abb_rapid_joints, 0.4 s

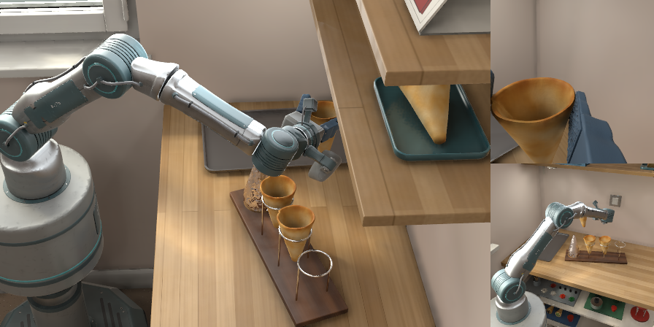R joints 42 43 69 81 72 80, 726 -319 295, 80 54 -26, 52 -84 -14, 81. Torso joints 125. Base. Camera 149 -1480 1291, 22 72 -66, 96 -29 0
MoveAbsJ [42.4,42.7,68.7,80.5,71.9,80.2], vmax, fine, tool0;
g_MoveTo 81.0;
Set_torso [125.1];
Set_base [0.0,0.0,0.0];

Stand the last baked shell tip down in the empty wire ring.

MoveAbsJ [51.1,44.2,64.6,83.4,71.4,80.6], vmax, fine, tool0;
g_MoveTo 79.5;
Set_base [-0.1,0.1,0.0];
